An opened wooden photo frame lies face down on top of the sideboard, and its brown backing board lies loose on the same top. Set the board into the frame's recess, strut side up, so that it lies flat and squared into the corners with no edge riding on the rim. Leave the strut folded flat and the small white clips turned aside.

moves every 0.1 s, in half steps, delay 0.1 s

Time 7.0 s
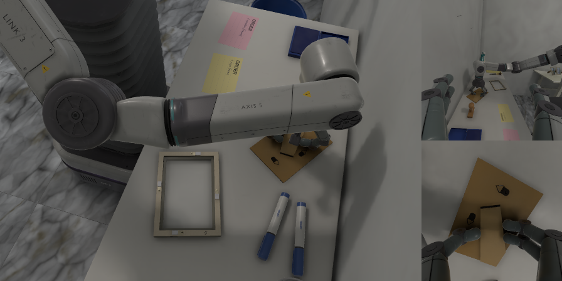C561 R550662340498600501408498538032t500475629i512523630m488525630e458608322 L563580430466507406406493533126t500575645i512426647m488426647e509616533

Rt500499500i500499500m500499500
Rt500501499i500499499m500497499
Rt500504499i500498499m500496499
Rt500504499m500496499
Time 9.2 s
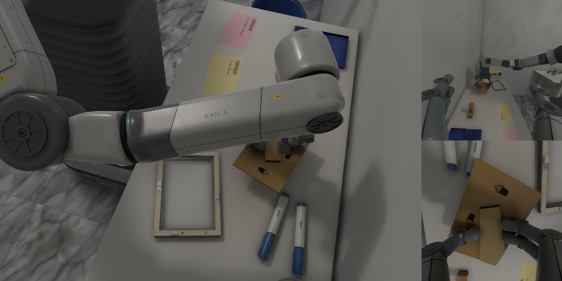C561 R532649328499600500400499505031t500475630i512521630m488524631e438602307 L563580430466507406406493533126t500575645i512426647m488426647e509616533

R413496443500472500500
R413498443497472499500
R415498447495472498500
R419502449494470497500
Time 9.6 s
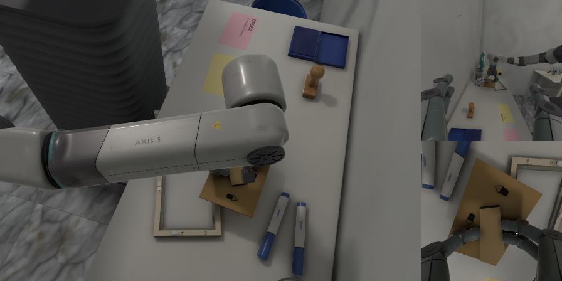C561 R513649315500600499401500484031t500475630i512521630m488524631e418593298 L563580430466507406406493533126t500575645i512426647m488426647e509616533

R427506456492468498500
R442508466490468499500
R459512477492472498500
R476514486495476498500
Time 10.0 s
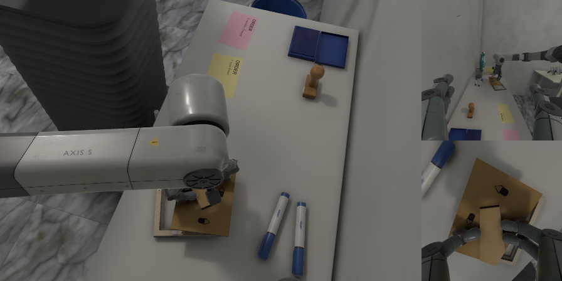C561 R500651307503600493407500463031t500475630i512521630m488523631e406583295 L563580430466507406406493533126t500575645i512426647m488426647e509616533

R488512495496484500500
R496508500
R498504501500498500500
hold
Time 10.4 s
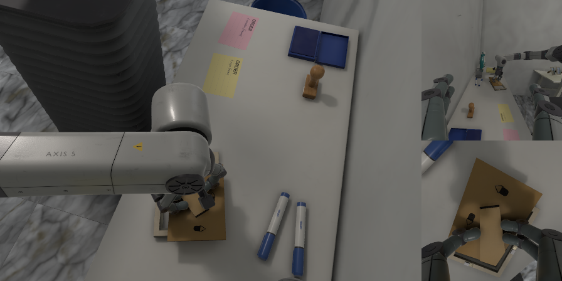C561 R497654304504599490412499452031t500475630i512521630m488523631e403580295 L563580430466507406406493533126t500575645i512426647m488426647e509616533

hold
R497496502
hold
R498496504
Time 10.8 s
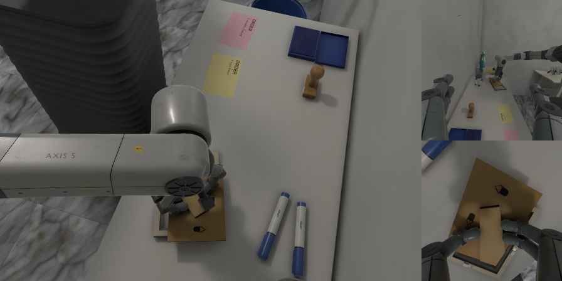C561 R497654304504599491412499452031t500475630i512521630m488523631e403580295 L563580430466507406406493533126t500575645i512426647m488426647e509616533

R494498510
R491498517
R487500521
R483502523
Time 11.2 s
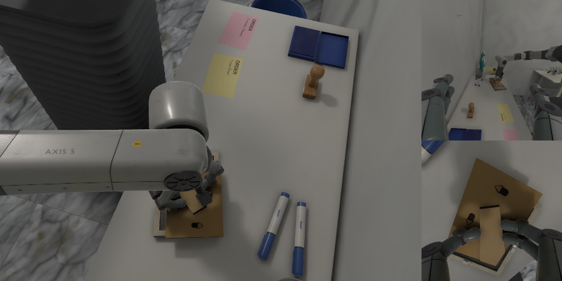C561 R495655307504599490412499452031t500475630i512521630m488523631e402579295 L563580430466507406406493533126t500575645i512426647m488426647e509616533

R484506525503500501500
R488506519i500496499m500495498
R493506511
R494502506
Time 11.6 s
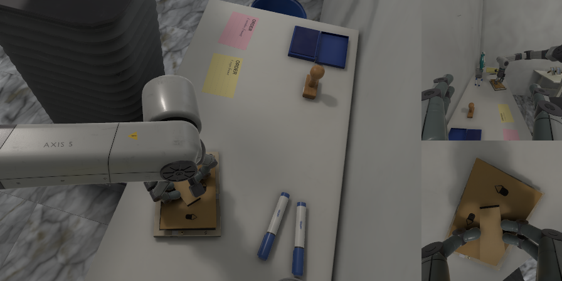C561 R493656311504600492412499452031t500475630i512521631m488524631e401578295 L563580430466507406406493533126t500575645i512426647m488426647e509616533

R494498506
R494496506
R494496506
R496500505501500502500
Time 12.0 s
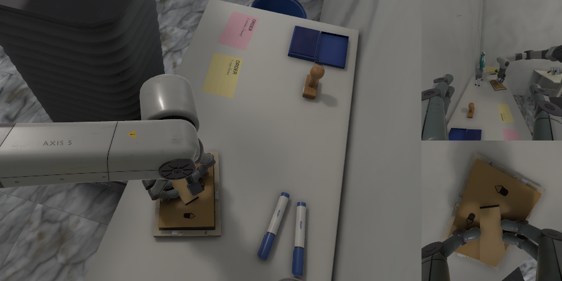C561 R492657312504600492412499452031t500475630i512521631m488523631e400578295 L563580430466507406406493533126t500575645i512426647m488426647e509616533

R498502504504500502500
R501504502506500503500
R500506500505500504500
R500506500505500504500
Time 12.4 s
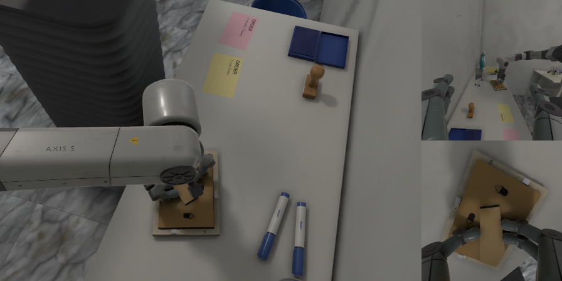C561 R492658312502600495412499452031t500475630i512521631m488524631e401579295 L563580430466507406406493533126t500575645i512426647m488426647e509616533

R500504500506500503500
R500502500505500504500
hold
hold
